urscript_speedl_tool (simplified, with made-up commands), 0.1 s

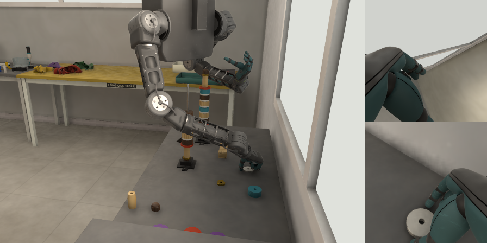R 311 680 1253, -8 92 38, 98 0 19, 38, tips 15 10 124, 15 83 126, 6 44 74, -10 40 66. L 250 203 1445, -67 -63 -39, -67 29 68, 96, tips 15 12 123, 21 -106 124, 4 -106 125, -13 -107 122. Base. Camera 695, 0 34 94, 100 -1 0

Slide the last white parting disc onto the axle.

right: speedl(in_tool([0.000, 0.000, 0.000, 0.00, 0.00, 0.00]), a=5)
right: rq_move(177)
right: set_thumb([0.000, 0.000, 0.000])
right: set_index([0.000, 0.000, 0.000])
right: set_middle([0.000, 0.000, 0.000])
right: set_ring([0.000, 0.000, 0.000])
left: speedl(in_tool([0.000, 0.000, 0.000, 0.00, 0.00, 0.00]), a=5)
left: rq_move(0)
left: set_thumb([0.000, 0.000, 0.000])
left: set_index([0.000, 0.000, 0.000])
left: set_middle([0.000, 0.000, 0.000])
left: set_ring([0.000, 0.000, 0.000])
set_base([0.000, 0.000, 0.00])
